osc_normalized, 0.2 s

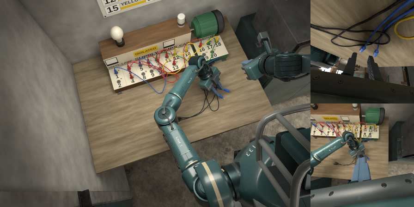R 400 -41 1260, 53 8 -84, 26 -96 8, 0. L 450 -22 906, -50 -41 -76, 64 -77 0, 28. Base. Camera 80 329 2051, 34 -3 -94, -30 -95 -8

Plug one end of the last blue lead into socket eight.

[0.000, 0.000, 0.000, 0.000, 0.000, 0.000, 1.00, -0.026, -0.012, -0.082, 0.045, -0.070, -0.132, 0.49, 0.000, 0.000, 0.000]
